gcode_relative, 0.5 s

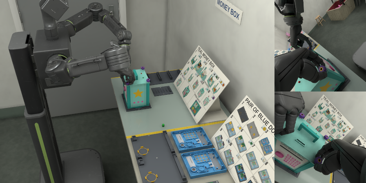R 414 -72 187, 0 0 -100, 100 -7 0, 13, tips 11 26 104, 20 51 106, 5 52 105, -8 34 49, -18 34 44. L 414 67 188, 0 1 -100, 17 98 1, 13, tips 13 -26 104, 20 -51 106, 5 -52 105, -8 -34 49, -18 -33 44. Base. Camera 198 -1426 1092, 16 80 -58, 98 -21 -2

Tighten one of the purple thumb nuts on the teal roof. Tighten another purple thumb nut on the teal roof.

T1 G91 G1 X0.4 Y0.0 Z11.7 A0.2 B0.0 C13.5 S18.4
T1 M100 (thumb) -2.0 -15.0 4.2
T1 M100 (index) 1.7 11.5 2.3
T1 M100 (middle) -0.2 7.8 2.0
T2 G91 G1 X0.5 Y0.1 Z11.7 A0.0 B0.0 C13.5 S17.9
T2 M100 (thumb) -0.3 15.9 4.3
T2 M100 (index) 1.8 -10.9 2.8
T2 M100 (middle) 0.5 -8.7 2.4
T2 M100 (little) -0.2 0.0 1.2
